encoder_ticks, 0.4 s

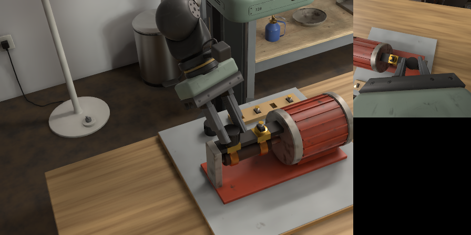R joints 48 64 28 40 5 57 -59, 723 -406 141, 56 18 -81, 30 -95 0, 31. Torso joints 520. Camera 1267 -674 706, -72 22 -65, 36 93 -8
2591,2781,2369,2507,2108,2696,1372,31,520

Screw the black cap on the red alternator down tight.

2444,2632,2102,2756,2100,2403,1898,25,519
